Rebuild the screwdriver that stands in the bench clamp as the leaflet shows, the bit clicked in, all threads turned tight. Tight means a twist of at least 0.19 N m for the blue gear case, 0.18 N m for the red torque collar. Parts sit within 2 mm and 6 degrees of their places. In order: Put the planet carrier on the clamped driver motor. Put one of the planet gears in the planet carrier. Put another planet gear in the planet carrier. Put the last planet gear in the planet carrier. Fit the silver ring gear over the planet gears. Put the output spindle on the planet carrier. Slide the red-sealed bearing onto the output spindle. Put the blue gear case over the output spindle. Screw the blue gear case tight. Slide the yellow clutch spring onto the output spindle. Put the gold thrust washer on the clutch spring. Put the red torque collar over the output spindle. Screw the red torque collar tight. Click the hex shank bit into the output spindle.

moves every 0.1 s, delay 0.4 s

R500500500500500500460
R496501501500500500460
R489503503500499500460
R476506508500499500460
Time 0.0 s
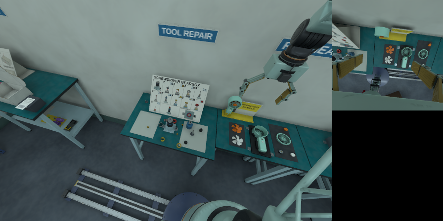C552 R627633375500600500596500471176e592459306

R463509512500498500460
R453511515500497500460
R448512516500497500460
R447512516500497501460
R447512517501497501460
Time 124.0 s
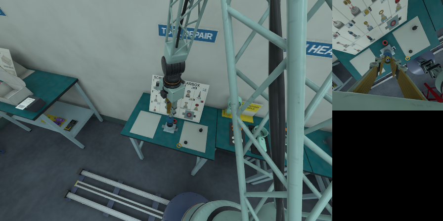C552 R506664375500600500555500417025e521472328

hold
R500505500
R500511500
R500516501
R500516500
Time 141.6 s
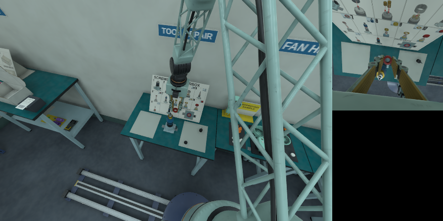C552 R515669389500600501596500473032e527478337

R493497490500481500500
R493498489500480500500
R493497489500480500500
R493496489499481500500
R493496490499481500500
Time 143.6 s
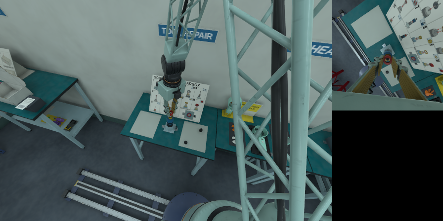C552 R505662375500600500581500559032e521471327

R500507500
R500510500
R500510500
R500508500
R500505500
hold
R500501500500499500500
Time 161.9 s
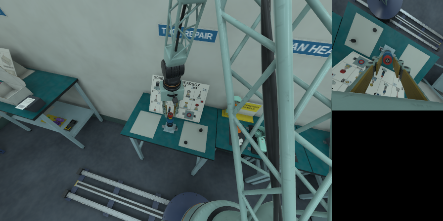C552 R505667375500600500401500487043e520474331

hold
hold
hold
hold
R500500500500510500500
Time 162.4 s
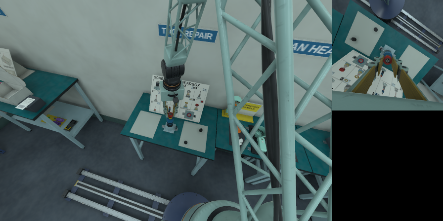C552 R505667375500600500401500487033e520474331

R500500500500526500500
R500501500500538500500
R500500500500543500500
R500500500500543500500
R500500500500543500500
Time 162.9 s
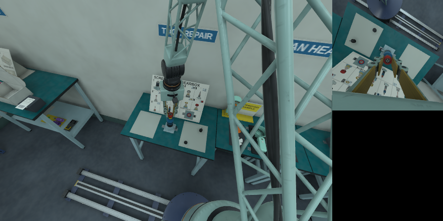C552 R505667375500600500400500497032e520474330

R500500500500543500500
R500501500500543500500
R500501500500543500500
R500501500500543500500
R501501500500543500500
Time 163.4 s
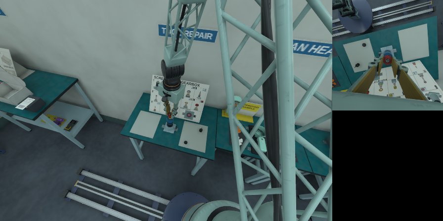C552 R505667375500600500426500567032e520474330

R501500500500542500500
R501500500500542500500
R500500500500543500500
R500501500500543500500
R500501500500543500500
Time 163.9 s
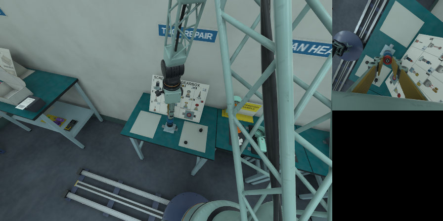C552 R505667375500600500494500600032e520474331

R501501500500543500500
R501501500500543500500
R501501500500543500500
R500500500500543500500
R500500500500543500500
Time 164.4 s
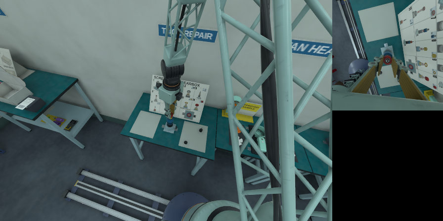C552 R505667375500600500571500570032e520475331

R500501500500543500500
R500501500500543500500
R500501500500543500500
R500501500500543500500
R500501500500543500500
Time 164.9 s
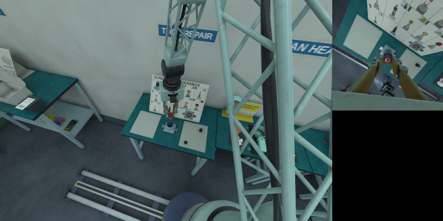C552 R505667375500600500600500508032e520475331

R500501500500543500500
R500501500500543500500
R500501500500543500500
R500501500500543500500
R500501500500543500500
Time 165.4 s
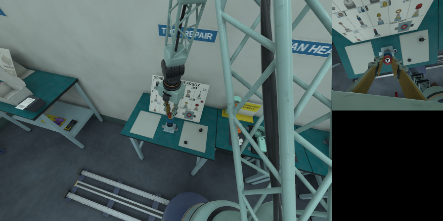C552 R505668375500600500577500436032e520475331

R500501500500542500500
R500501500500542500500
R500501500500543500500
R500501500499543500500
R500501500500543500500
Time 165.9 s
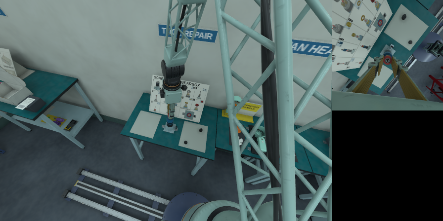C552 R505668375500600500502500400032e520475331

R500501500500543500500
R500501500500543501500
R500501500500534501500
R500500500500517500500
hold
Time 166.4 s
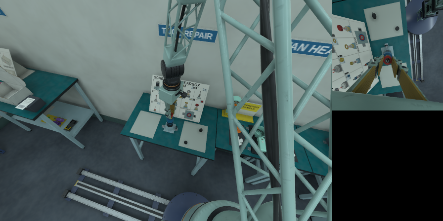C552 R505668375501600500438501422032e520475331

hold
hold
R500500500500500500511
hold
hold
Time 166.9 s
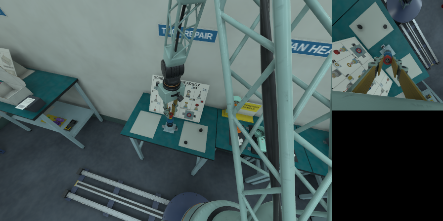C552 R505668375500600500413500451032e520475331

hold
R500500500500491500500
R500500500500475500500
R500500500500462500500
R500500500500457500500
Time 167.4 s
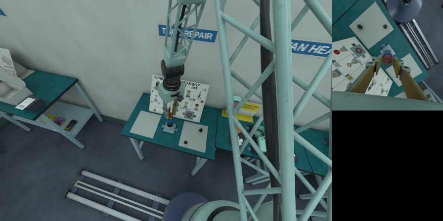C552 R505668375500600500413500451043e520475331

R500500500500457500500
R500500500500457500500
R500500500500457500500
R500500500500457500500
R500500500500457500500
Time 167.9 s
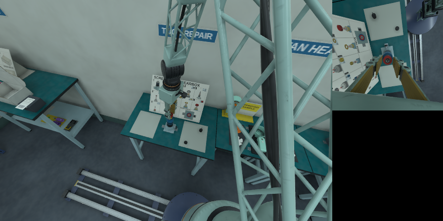C552 R505668375500600500451500413043e520475331

R500500500500457500500
R500500500500458500500
R500500500500458500500
R500500500500457500500
R500500500500457500500
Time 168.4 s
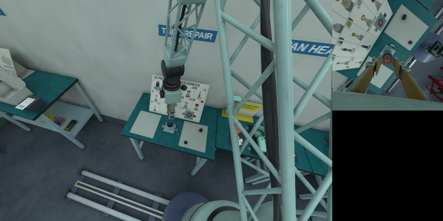C552 R505668375500600500526500403043e520475331

R500500500500457500500
R500500500500458500500
R500500500500458500500
R500500501500457499500
R500500500500457499500
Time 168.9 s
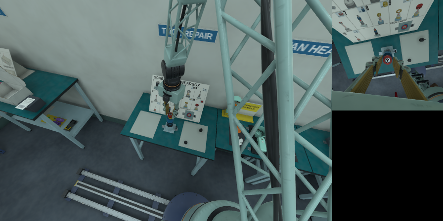C552 R505668375500600500586500449043e520474331

R500500500500457500500
R500500500500458500500
R500500500500458500500
R500500500500457500500
R501500500500457500500
